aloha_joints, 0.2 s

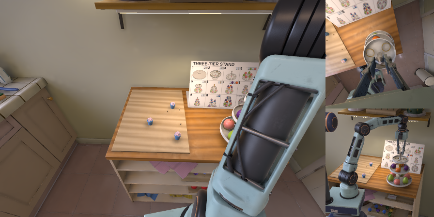R joints 30 21 -24 72 8 89 -38, 377 -365 322, 0 0 -100, -25 -97 0, 28. Torso joints 327. Base. Camera 3 122 620, 73 -11 -67, -15 -99 0
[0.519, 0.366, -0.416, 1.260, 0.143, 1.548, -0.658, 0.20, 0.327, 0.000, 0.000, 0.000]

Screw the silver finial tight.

[0.493, 0.375, -0.458, 1.267, 0.161, 1.541, -0.411, 0.00, 0.327, 0.000, 0.000, 0.000]
